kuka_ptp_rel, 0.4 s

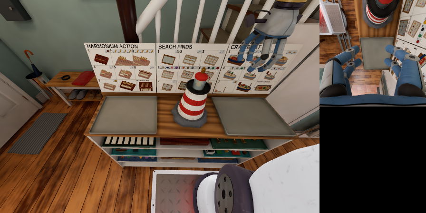R joints 19 1 107 -1 72 -18, 679 -135 359, 0 -1 -100, 100 0 0, 59, tips 19 -38 147, 18 38 146, -18 38 146, -18 -38 146. Torso joints 404. Base. Camera 292 191 552, 66 1 -76, 2 -100 0

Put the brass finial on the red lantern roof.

END
